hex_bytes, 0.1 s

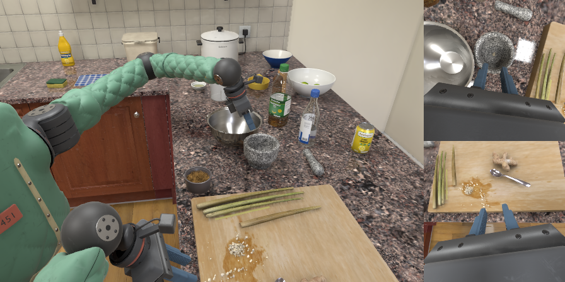R -51 528 374, 63 75 21, 32 0 -95, 34. L 130 539 952, 40 91 6, 15 0 -99, 28. Camera 712, 0 54 84, 100 1 0

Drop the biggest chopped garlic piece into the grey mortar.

8007FF800800800800B067E57FE7A1800800800BE2
